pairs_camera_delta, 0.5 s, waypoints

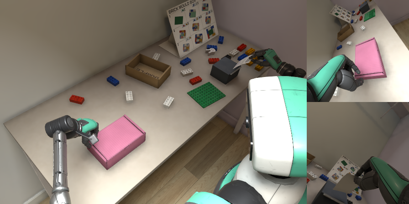R 489 -215 1282, -60 -9 79, -34 -87 -36, 0, tips 15 42 123, 17 51 125, 6 44 66, -10 40 59, -21 40 54. L -229 149 958, -6 71 70, -40 63 -67, 5, tips 15 -32 124, 15 -61 125, 6 -44 75, -10 -40 66, -21 -39 59. Base. Camera 945, 5 -69 -73

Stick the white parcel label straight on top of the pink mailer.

R: position x=+0 y=+0 z=+1 rotation rx=+0.0 ry=-0.1 rz=+0.1 thumb thumb_x=+4 thumb_y=+22 thumb_z=-11 index index_x=+5 index_y=-24 index_z=-13 middle middle_x=+0 middle_y=+1 middle_z=-3 ring ring_x=-1 ring_y=+2 ring_z=-3 little little_x=+0 little_y=+1 little_z=-1 | L: position x=+0 y=+0 z=+1 grip=+1 thumb thumb_x=+0 thumb_y=+0 thumb_z=+0 index index_x=+0 index_y=-1 index_z=+0 middle middle_x=+0 middle_y=+0 middle_z=+0 ring ring_x=+0 ring_y=-1 ring_z=+0 little little_x=+0 little_y=+0 little_z=+0 | base forward=+0 left=+0 turn_left=+0.0
